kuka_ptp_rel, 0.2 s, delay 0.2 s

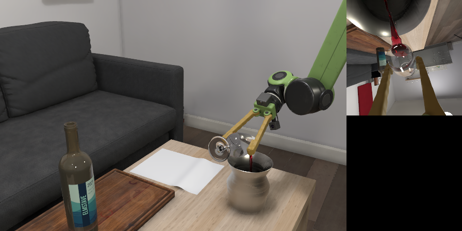R joints -19 40 161 63 104 82, 451 377 228, -52 74 -43, -82 -58 -1, 67. Torso joints 24. Camera -314 709 632, 91 -18 -37, -20 -98 0

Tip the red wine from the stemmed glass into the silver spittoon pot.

PTP_REL {A1 1.15, A2 2.63, A3 1.46, A4 6.40, A5 1.82, A6 2.69}
GRIP(57.0)
